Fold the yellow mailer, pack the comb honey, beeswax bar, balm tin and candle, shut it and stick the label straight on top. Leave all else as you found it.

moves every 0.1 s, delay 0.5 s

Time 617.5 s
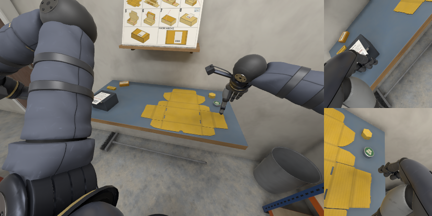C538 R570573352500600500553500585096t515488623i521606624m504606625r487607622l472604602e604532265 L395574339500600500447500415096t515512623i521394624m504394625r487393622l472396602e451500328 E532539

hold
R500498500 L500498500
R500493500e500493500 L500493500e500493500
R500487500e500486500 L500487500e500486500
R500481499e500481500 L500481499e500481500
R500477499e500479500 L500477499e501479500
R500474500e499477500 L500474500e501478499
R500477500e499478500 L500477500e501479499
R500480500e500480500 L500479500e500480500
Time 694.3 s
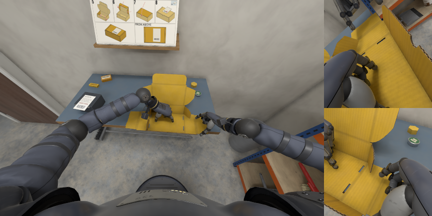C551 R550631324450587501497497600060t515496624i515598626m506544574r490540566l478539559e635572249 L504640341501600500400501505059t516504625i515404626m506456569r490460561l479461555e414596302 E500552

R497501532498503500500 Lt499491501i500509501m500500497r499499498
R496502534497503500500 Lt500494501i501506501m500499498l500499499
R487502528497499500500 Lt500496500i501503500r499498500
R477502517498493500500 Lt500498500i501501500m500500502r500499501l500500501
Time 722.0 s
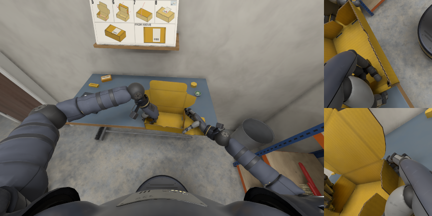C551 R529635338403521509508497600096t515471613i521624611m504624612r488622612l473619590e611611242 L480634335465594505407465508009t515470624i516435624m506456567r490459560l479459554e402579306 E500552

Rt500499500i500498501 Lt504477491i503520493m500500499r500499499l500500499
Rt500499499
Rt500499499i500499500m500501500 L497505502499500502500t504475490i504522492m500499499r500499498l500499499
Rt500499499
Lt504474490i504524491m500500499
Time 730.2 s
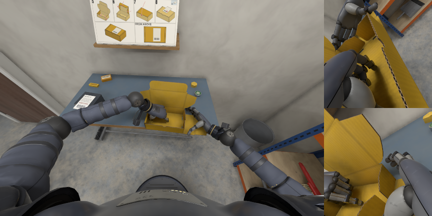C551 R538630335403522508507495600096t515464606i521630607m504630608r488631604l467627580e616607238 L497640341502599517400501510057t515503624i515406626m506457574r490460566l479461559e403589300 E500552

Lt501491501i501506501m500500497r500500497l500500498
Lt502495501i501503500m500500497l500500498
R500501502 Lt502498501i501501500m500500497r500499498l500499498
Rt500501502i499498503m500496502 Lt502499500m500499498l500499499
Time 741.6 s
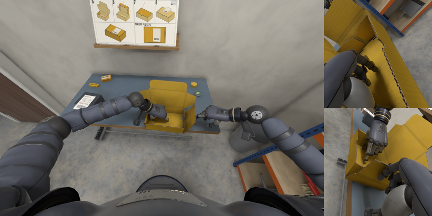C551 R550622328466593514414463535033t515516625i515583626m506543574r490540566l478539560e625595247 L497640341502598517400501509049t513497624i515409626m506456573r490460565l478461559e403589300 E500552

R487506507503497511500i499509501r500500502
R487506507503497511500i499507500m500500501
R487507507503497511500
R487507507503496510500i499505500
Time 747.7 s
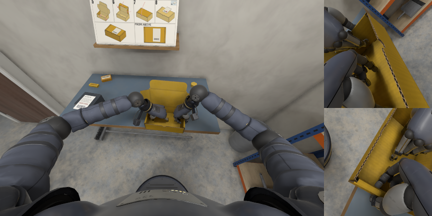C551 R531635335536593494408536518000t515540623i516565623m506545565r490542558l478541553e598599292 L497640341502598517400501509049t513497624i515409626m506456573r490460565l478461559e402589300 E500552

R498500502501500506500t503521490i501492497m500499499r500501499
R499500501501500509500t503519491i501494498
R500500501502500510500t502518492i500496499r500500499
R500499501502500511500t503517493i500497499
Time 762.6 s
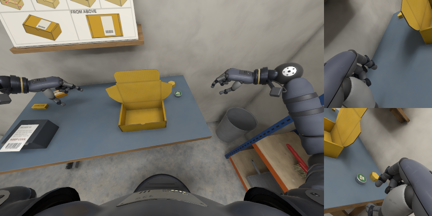C551 R567588353463591520420458542022t515522624i516572626m506544575r490540566l479539560e624588267 L385595348518597517438525425058t515503624i515403626m506456574r490460566l478461560e361551245 E500552

L470509517497482505500
L472509518497482504500
L473509517497483504500
L475509516497483505500
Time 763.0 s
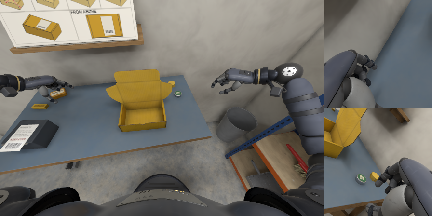C551 R567588353463591520420458542022t515522624i516572626m506544575r490540566l479539560e624588267 L369599356508598517459518410058t515503624i515403626m506456574r490460566l478461560e362555249 E500552

L477509516497482505500
L480508515497482505500
L482507515497483505500e507504520
L484506514497483505500
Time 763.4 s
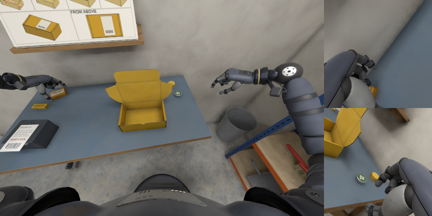C551 R567588353463591520420458542022t515522624i516572626m506544575r490540566l479539560e624588267 L357603363499599513481512403058t515503624i515403626m506456574r490460566l478461560e364561257 E500552

L486506513497482504500
L488505512497482504500
L491504511497483505500
L494503509497483505500
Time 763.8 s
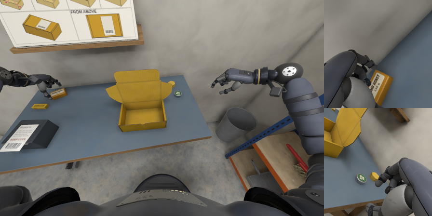C551 R567588353463591520420458542022t515522624i516572626m506544575r490540566l479539560e624588267 L346607370489599505510507401058t515503624i515403626m506456574r490460566l478461560e366564265 E500552

L496501508497482504500
L498500507497482504500
L500499506497484504500
L501499503498490503500
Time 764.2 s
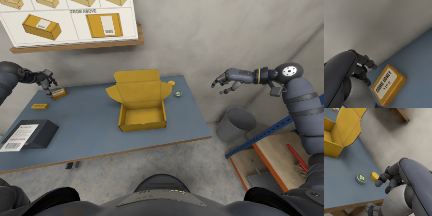C551 R567588353463591520420458542022t515522624i516572626m506544575r490540566l479539560e624588267 L340609375483598497536503407058t515503624i515403626m506456574r490460566l478461560e371566275 E500552

hold
hold
hold
hold
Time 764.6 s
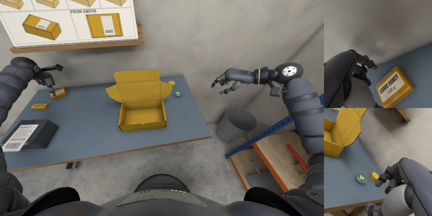C551 R567588353463591520420458542022t515522624i516572626m506544575r490540566l479539560e624588267 L338609378479597487559502420058t515503624i515403626m506456574r490460566l478461560e377566285 E500552

L500500501
L499505501500502500500
L499516501500504500500
L498521500500503501500
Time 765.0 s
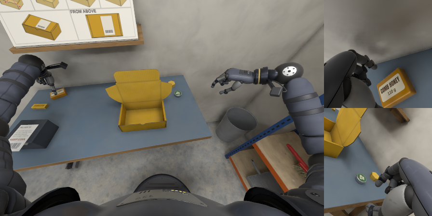C551 R567588353463591520420458542022t515522624i516572626m506544575r490540566l479539560e624588267 L339609378479597486562502421058t515503624i515403626m506456574r490460566l478461560e378566286 E500552

L499518500
L500513500500501500500
L500508500
L500505500
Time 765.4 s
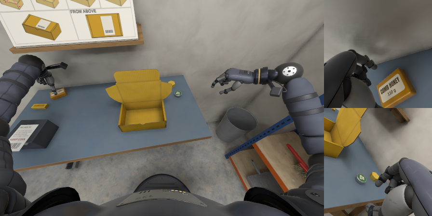C551 R567588353463591520420458542022t515522624i516572626m506544575r490540566l479539560e624588267 L338612378478597487559502420058t515503624i515403626m506456574r490460566l478461560e378567286 E500552

hold
hold
hold
hold
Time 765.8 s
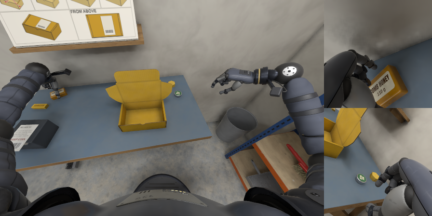C551 R567588353463591520420458542022t515522624i516572626m506544575r490540566l479539560e624588267 L338618378477596487558503419058t515503624i515403626m506456574r490460566l478461560e378570286 E500552

hold
L500499500
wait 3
Lt500491500i500507500
Lt500487500i500511500
Lt500488500i500510499
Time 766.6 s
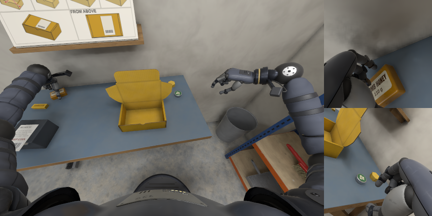C551 R567588353463591520420458542022t515522624i516572626m506544575r490540566l479539560e624588267 L338619379477596487558503419058t515503624i515403626m506456574r490460566l478461560e378570286 E500552

Lt500488500i500510500
Lt500496500i500506500
Lt500497500i500503500m500500499r500500499l500500499
Lt501494500i501506500m500500497r500500497l500500497
Lt501490499i501508499l501500497
Lm500500497r500500497
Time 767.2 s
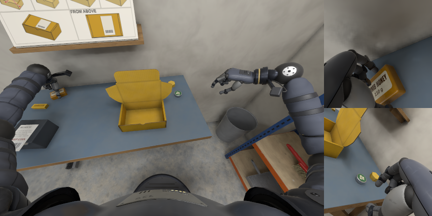C551 R567588353463591520420458542022t515522624i516572626m506544575r490540566l479539560e624588267 L338619379477596487558503419040t515491624i515415625m506456574r490460566l478461560e378570286 E500552

Lt501488499i501512499m500500497r500500497l501499498
Lt500488499m500500497l501500498
Li501513499m500500497r500500497l500500498
Lm500500497r500500497l500500498
L500494500
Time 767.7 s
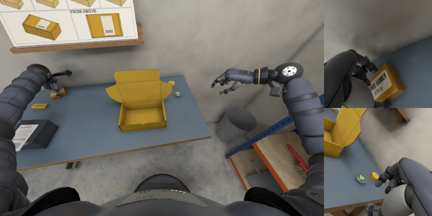C551 R567588353463591520420458542022t515522624i516572626m506544575r490540566l479539560e624588267 L338619379477596487558503419034t515487624i515418625m506456571r490460563l479460557e378570286 E500552

L500485500m500500497r500499498l500499498
L493481497500502500500
L480484492500507500500
L474487485500512500500m500499498r500499499l500499498
L478488478500515500500
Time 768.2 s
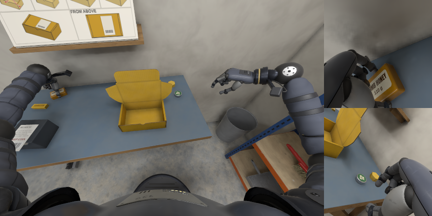C551 R567588353463591520420458542022t515522624i516572626m506544575r490540566l479539560e624588267 L338619379477596487558503419034t515487624i515419625m506456567r490460559l479460554e378570286 E500552

L490486473500517500500
L505483470501518500500r499499499e477487455
L518482469500519500500e479481453
L527482470500519499500
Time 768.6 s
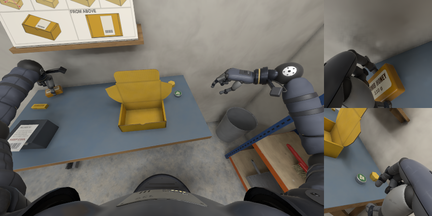C551 R567588353462591520420458542022t515522624i516572626m506544575r490540566l479539560e624588267 L332612376476596488552502415034t515487624i515419625m506456564r490459558l478459552e375567282 E500552

L533482471500518499500
L538481471500518499500
L542482472499519499500
L544483473499519499500
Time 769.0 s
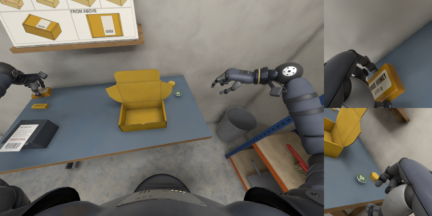C551 R567588353463591520420458542022t515522624i516572626m506544575r490540566l479539560e624588267 L330606365473596495528503404035t515487624i515419625m506455563r490458556l478458551e366561263 E500552

L546484475500518499500
L547486477500518499500
L548487479499518499500
L549488480499518499500
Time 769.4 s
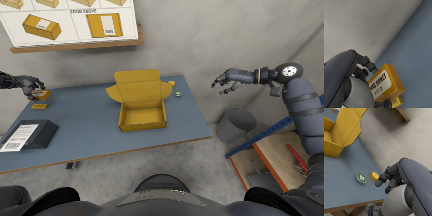C551 R567588353463591520420458542022t515522624i516572626m506544575r490540566l479539560e624588267 L347597351473596504496503400035t515487624i515419625m506455563r490458556l478458551e361550245 E500552

L550490482500518499500
L551492484500519499500
L552493486499519499500
L552495488499518499500
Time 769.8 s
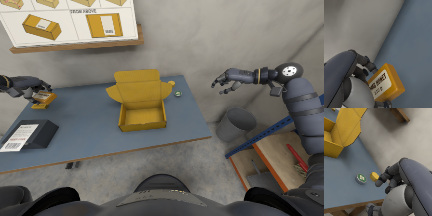C551 R567588353463591520420458542022t515522624i516572626m506544575r490540566l479539560e624588267 L365591342475596510472503404035t515487624i515419625m506455563r490458556l478458551e362542234 E500552

L552498490500518499500
L552500491500518499500
L553502493500518500500t501487499i500512499r500499499
L553503495500519500500
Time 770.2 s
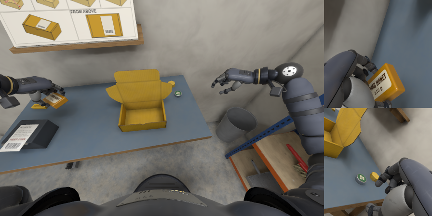C551 R567588353463591520420458542022t515522624i516572626m506544575r490540566l479539560e624588267 L390587333479596517443502418035t515487624i515419625m506455563r490458556l478458551e362539231 E500552

L552506497499518499500
L552508500499517499500
L552510502500517500500e507528546
L552511503500517500500e512527548
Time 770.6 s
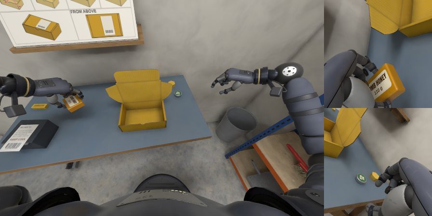C551 R567588353463591520420458542022t515522624i516572626m506544575r490540566l479539560e624588267 L411586330484596521425502434035t515487624i515419625m506455563r490458556l478458551e361544237 E500552

L551512504500517499500
L550514505500516499500
L546516506500514500500
L539518506501512500500
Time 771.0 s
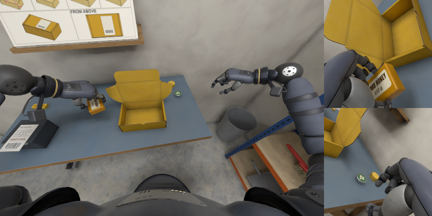C551 R567588353463591520420458542022t515522624i516572626m506544575r490540566l479539560e624588267 L437590329492597525408502460035t515486625i514418625m506455563r490457556l478458551e363556255 E500552

L526521504501508500500
L511524501
L502527499500501499500
L499528499
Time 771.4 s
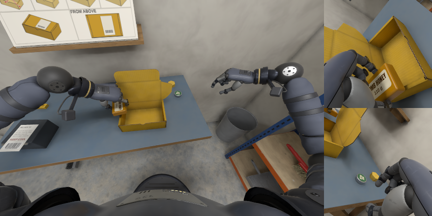C551 R567588353463591520420458542022t515522624i516572626m506544575r490540566l479539560e624588267 L459597332498597526401502483035t515486625i514418625m506455563r490457556l478458551e372568276 E500552

L499525500
L500521500
L500515500
L500509500
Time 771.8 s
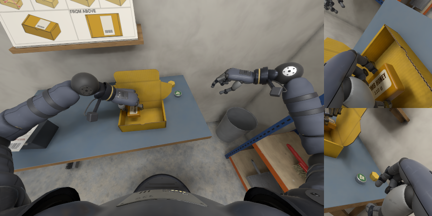C551 R567588353463591520420458542022t515522624i516572626m506544575r490540566l479539560e624588267 L467607333500597526400502491035t515486625i514418625m506455563r490457556l478458551e376575280 E500552

L500505500
hold
Lt500488498i502513499
hold
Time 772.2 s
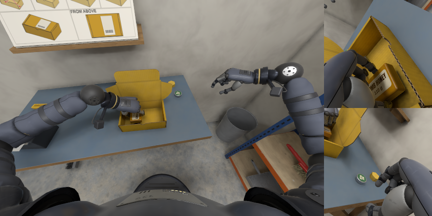C551 R567588353463591520420458542022t515522624i516572626m506544575r490540566l479539560e624588267 L466616333500597526400503491035t515486625i514418625m506455563r490457556l478458551e376578277 E500552

hold
Lt500494500i501506500
Lt500500501i499500500
Lt500501500i499498500
Lt500502500i499497500
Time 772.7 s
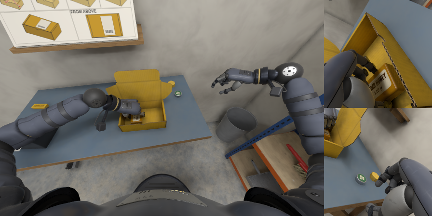C551 R567588353463591520420458542022t515522624i516572626m506544575r490540566l479539560e624588267 L466618333500596526400503491035t515487624i515418625m506455563r490457556l478458551e376579277 E500552

Lt500503500i500496500
Lt500506500i500495500m500501503r500501502l500501501
Li500497500m500501506r500503503l501502505
Lr500502506l500501504
L500499500m500500506r500501504l501502504
L500498500i501500500m500500506l501501504
L500494500r500500502l501501504
L500489499r500500502
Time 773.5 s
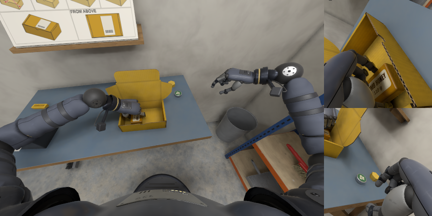C551 R567588353463591520420458542022t515522624i516572626m506544575r490540566l479539560e624588267 L466618333500596526400503491043t515492625i514412626m506456564r490458557l478459551e376579277 E500552

L500483500r500500502
L500477500r500500502l500500501
L500480499r500500502
L500491500r500500502
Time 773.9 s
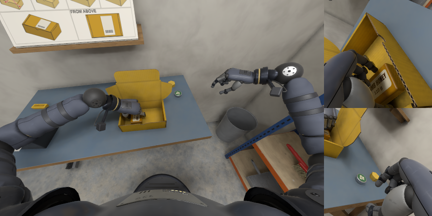C551 R567588353463591520420458542022t515522624i516572626m506544575r490540566l479539560e624588267 L466618333500597526400503491045t515494625i515412626m506457573r490460562l479461557e376578277 E500552

L500498500
hold
hold
L498487500500499501500t500496500i500504500
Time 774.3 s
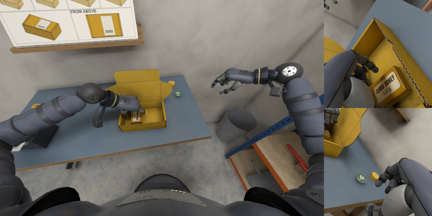C551 R567588353463591520420458542022t515522624i516572626m506544575r490540566l479539560e624588267 L466610333500596527400503491045t515495625i515412626m506456574r490460564l479461559e376576279 E500552

L493475499500498501500
L479475496500494500500t500496500i500505500
L464481494500490500500t500497500i500504500
L455486494499487500500t500501500i499500500
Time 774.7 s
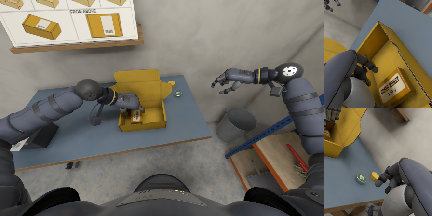C551 R567588353463591520420458542022t515522624i516572626m506544575r490540566l479539560e624588267 L466608332500597526400503491045t515494625i515412626m506456574r490460566l479461559e376575279 E500552

L452491495499486500500t500496500i500504500r500500499
L451495498500486500500t500498500i500501500r500500501
L451497500500486500500i500503500r500500501
L450500502500486500500i500499500
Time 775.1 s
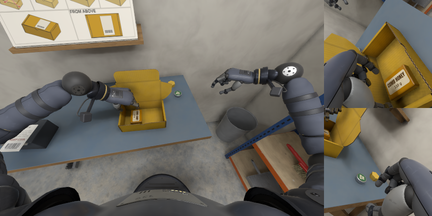C551 R567588353462591520420458542022t515522624i516572626m506544575r490540566l479539560e624588267 L455598331497596526402502479038t515490625i515418626m506456574r490460566l479461559e371569273 E500552

L450502504500485500500
L451504505500485500500
L451505506500485501500
L451506508500485501500
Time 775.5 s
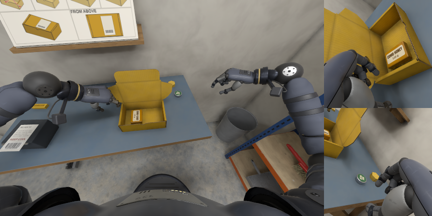C551 R567588353462591520420458542022t515522624i516572626m506544575r490540566l479539560e624588267 L433596330491597524409502459035t515488625i515420626m506456574r490460566l479461559e362557253 E500552

L452507509500485500500
L452507510500485500500
L451507510500485500500
L452507511500485501500
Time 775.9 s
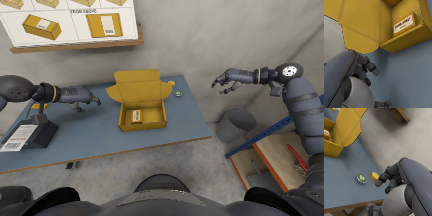C551 R567588353462591520420458542022t515522624i516572626m506544575r490540566l479539560e624588267 L413597332487597522419502441035t515488625i515419626m506456574r490460567l479461559e361546240 E500552

L452506512500485501500
L453506513500485500500
L452507513500485500500
L452507513500485501500
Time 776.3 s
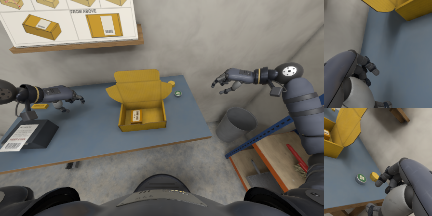C551 R567588353463591520420458542022t515522624i516572626m506544575r490540566l479539560e624588267 L389601337482597518437502422035t515488625i515419626m506456574r490460567l479461559e362541235 E500552

L453506513500485501500
L453505513500485501500
L452505513501485501500
L452506513501485500500
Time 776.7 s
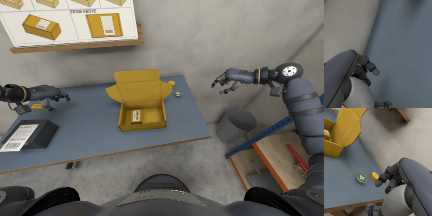C551 R567588353463591520420458542022t515522624i516572626m506544575r490540566l479539560e624588267 L370603342479597513454502411035t515488625i515419626m506456574r490460567l479461559e361543237 E500552

L452507513500484500500
L452508513500484501500
L456508511500486501500e504516523
L473504507500492501500e503507516
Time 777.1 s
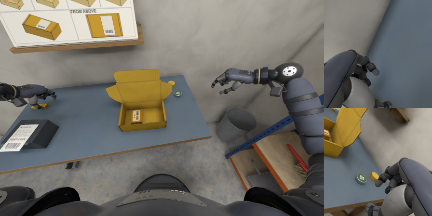C551 R567588353463591520420458542022t515522624i516572626m506544575r490540566l479539560e624588267 L348606347476597508476502403035t515488625i515419626m506456574r490460567l479461559e361548242 E500552

hold
hold
hold
hold
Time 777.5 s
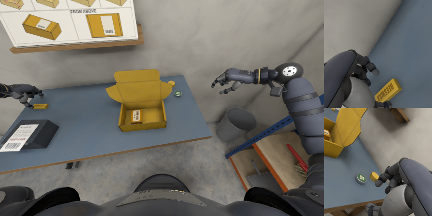C551 R567588353463591520420458542022t515522624i516572626m506544575r490540566l479539560e624588267 L326610352475597502500502400035t515488625i515419626m506456574r490460567l479461559e362557252 E500552

hold
L500500501
L500500501
hold
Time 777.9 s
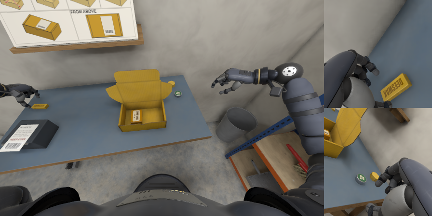C551 R567588353463591520420458542022t515522624i516572626m506544575r490540566l479539560e624588267 L325610353474597501501502400035t515488625i515419626m506456574r490460567l479461559e362557254 E500552

hold
L499510500501499500500
L498520500
L498521501
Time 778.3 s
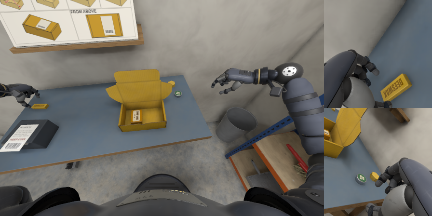C551 R567588353463591520420458542022t515522624i516572626m506544575r490540566l479539560e624588267 L325610353474597501501502400035t515488625i515419626m506456574r490460567l479461559e363557254 E500552

L499517501
L500511499
L500506499
hold
L500501500
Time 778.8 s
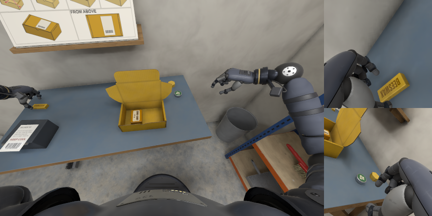C551 R567588353463591520420458542022t515522624i516572626m506544575r490540566l479539560e624588267 L325615353474597502502503400035t515488625i515419626m506456574r490460567l479461559e363559255 E500552

hold
hold
hold
hold
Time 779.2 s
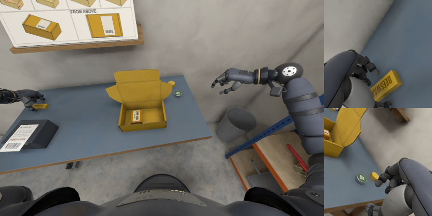C551 R567588353463591520420458542022t515522624i516572626m506544575r490540566l479539560e624588267 L324620353474597502502503400035t515488625i515419626m506456574r490460567l479461559e363560255 E500552

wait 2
L501499499
hold
L500500500
hold
L500500500t500492500i500508500
Lt500488500i500512500
Lt500489500i500512500
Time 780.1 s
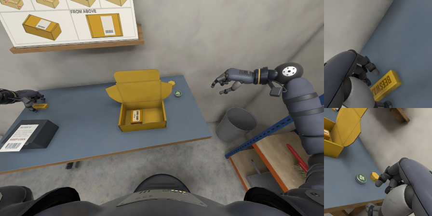C551 R567588353463591520420458542022t515522624i516572626m506544575r490540566l479539560e624588267 L325620353474597502502503400035t515488625i515419626m506456574r490460567l479461559e363560255 E500552

Lt500489500i500513500
Lt500490500i500506500
Lt500496500i500506500
Lt501498499i501506499r500500499
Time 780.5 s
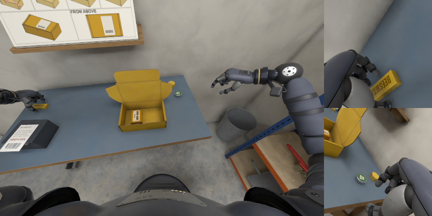C551 R567588353463591520420458542022t515522624i516572626m506544575r490540566l479539560e624588267 L325620353474597502502503400022t515479625i515428626m506456574r490460567l479461559e363560255 E500552

Lt501494498i502511497m500500498r500500497l500499498
Lt501489497i502513496m500500497l501500497
Lt501488496m500500497r500500497l501499497
Lt501487497i501510497m500500497r500500497l501499498
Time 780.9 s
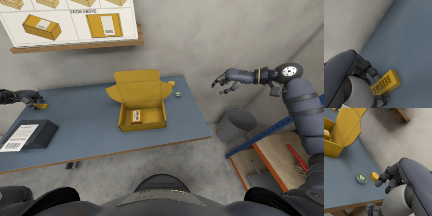C551 R567588353463591520420458542022t515522624i516572626m506544575r490540566l479539560e624588267 L325620353474597502502503400013t515473625i515433626m506456574r490460567l479461559e363560255 E500552

Lt501488497m500500497r500500497l501499498
Lm500500497r500500497l500500498
hold
Lm500500497r500499497l500500498
